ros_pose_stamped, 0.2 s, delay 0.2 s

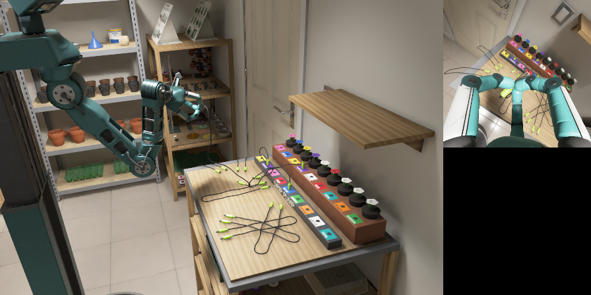R 513 87 358, 81 17 -57, 19 -98 -1, 2, tips 0 -14 138, 4 2 137, -7 4 137. Base. Camera 255 -1185 808, 23 87 -43, 96 -28 -5
pose: {position: {x: 0.5133, y: 0.0867, z: 0.3580}, orientation: {x: -0.881, y: -0.084, z: -0.463, w: 0.050}}
gripper: {position: 0.0017}
thumb: {thumb_x: 0.0000, thumb_y: -0.0143, thumb_z: 0.1379}
index: {index_x: 0.0039, index_y: 0.0022, index_z: 0.1370}
middle: {middle_x: -0.0075, middle_y: 0.0043, middle_z: 0.1373}
base: {forward: 0.0000, left: 0.0000, turn_left: 0.000}

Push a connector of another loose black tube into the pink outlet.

pose: {position: {x: 0.5187, y: 0.0871, z: 0.4618}, orientation: {x: -0.831, y: -0.143, z: -0.528, w: 0.101}}
gripper: {position: 0.0000}
thumb: {thumb_x: 0.0000, thumb_y: -0.0063, thumb_z: 0.1320}
index: {index_x: -0.0060, index_y: -0.0037, index_z: 0.1290}
middle: {middle_x: 0.0035, middle_y: -0.0017, middle_z: 0.1294}
base: {forward: 0.0001, left: 0.0000, turn_left: 0.000}
